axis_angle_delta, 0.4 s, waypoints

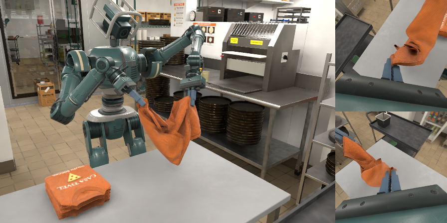R 560 -114 371, 57 47 -67, 75 -64 19, 4. L 571 120 335, 47 -41 -78, -87 -38 -32, 3. Base. Camera 1443 -591 675, -79 53 -32, 55 83 2

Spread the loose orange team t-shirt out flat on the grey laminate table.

right position: -0.4 0.0 -4.6; rotation: 0.97 -0.19 -0.12 7.3; gripper: 0.1
left position: -0.4 1.0 5.0; rotation: 0.98 0.00 -0.21 14.3; gripper: 0.0
base: 0.0 0.0 0.0
